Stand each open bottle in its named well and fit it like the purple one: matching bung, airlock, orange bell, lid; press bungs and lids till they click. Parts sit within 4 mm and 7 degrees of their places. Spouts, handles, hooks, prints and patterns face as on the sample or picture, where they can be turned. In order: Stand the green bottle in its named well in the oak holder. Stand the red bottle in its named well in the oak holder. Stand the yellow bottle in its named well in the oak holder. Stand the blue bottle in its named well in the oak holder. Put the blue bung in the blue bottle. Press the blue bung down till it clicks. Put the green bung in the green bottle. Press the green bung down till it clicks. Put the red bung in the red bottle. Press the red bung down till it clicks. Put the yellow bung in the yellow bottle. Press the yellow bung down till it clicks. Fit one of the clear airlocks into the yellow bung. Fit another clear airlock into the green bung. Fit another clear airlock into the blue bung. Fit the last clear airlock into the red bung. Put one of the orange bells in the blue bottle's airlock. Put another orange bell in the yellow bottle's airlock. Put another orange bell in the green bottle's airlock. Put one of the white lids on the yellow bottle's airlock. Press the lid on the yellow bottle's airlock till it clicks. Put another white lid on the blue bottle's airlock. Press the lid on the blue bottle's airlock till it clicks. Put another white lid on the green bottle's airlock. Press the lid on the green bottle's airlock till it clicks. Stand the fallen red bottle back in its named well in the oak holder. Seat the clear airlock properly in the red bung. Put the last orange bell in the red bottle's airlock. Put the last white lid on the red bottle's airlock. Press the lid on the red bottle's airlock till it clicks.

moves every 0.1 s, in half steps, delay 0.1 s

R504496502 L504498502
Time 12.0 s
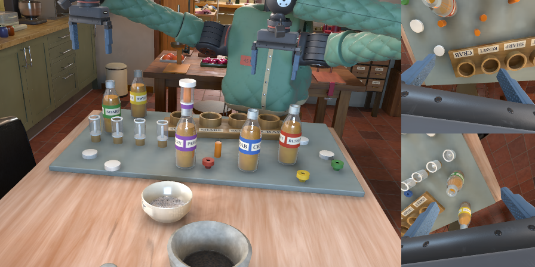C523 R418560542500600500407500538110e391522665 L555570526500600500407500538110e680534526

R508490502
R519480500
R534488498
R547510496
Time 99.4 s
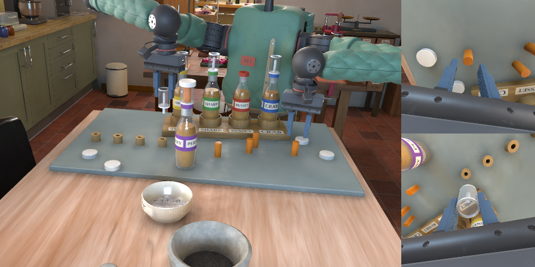C523 R477585519500600500407500538034e406524626 L575609508500600500407500537036e699559531

R589436529e534466472
R587438533e534466474
R589438537e536466475
R588440542e535468476
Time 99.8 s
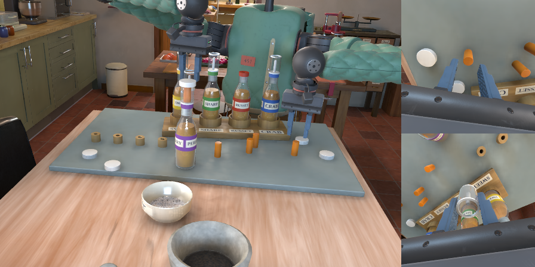C523 R495573525500600500407500538034e412515622 L575609508500600500407500537036e699559531

R587442545e536466478
R585446549e535466481
R584448556e534466483
R582454560e534468486
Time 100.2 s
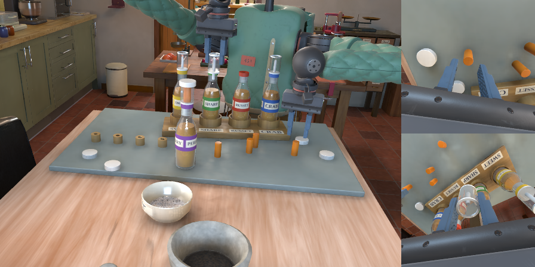C523 R514562534500600500407500538034e419506620 L575609508500600500407500537036e699559531

R581458565e533468489
R576468566e532472487
R566480560e527480486
R554496553e521488485
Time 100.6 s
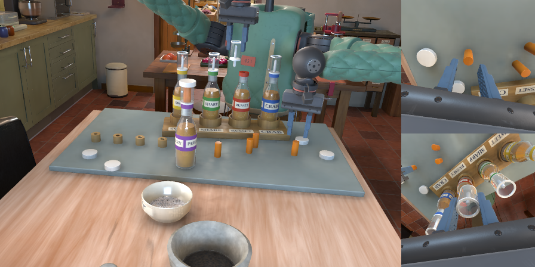C523 R530555546500600500407500538034e426498619 L575609508500600500407500537036e699559531

R536512539e512500485
R520518525e507508484
R507514512e503512486
hold
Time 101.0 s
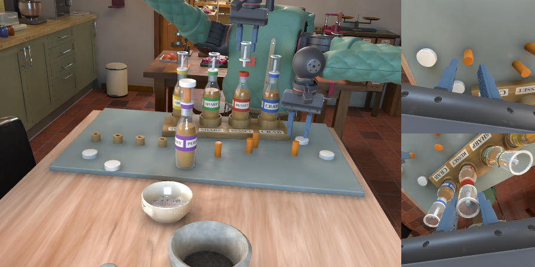C523 R537557553500600500407500538034e429496618 L575609508500600500407500537036e699559531

hold
hold
hold
hold
R499506503
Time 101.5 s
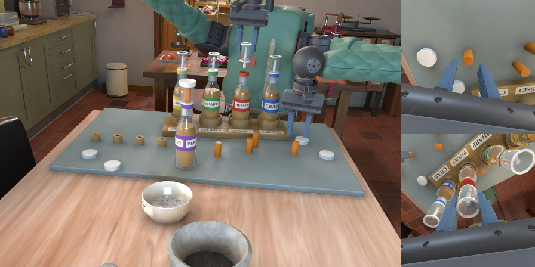C523 R537558553500600500407500538034e429496618 L575609508500600500407500537036e699559531

R499516503
R499522503
R498524501
R498528504
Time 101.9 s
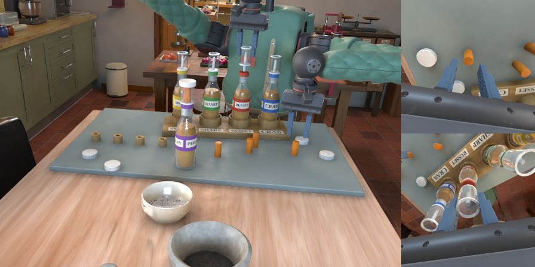C523 R537561553500600500407500538034e429497617 L575609508500600500407500537036e699559531

R498530504e498516485 L499500503
R498530504 L499516503
R499524503 L499532503
R499518503 L499530503
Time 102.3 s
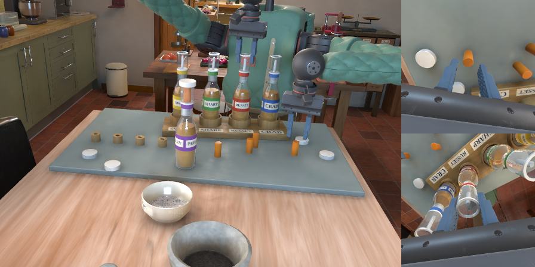C523 R537567553500600500407500538034e428499615 L575612508500600500407500537036e699559531

R499516503500500500500 L498516501500502500478
R499510503
R498502504500500500513
hold
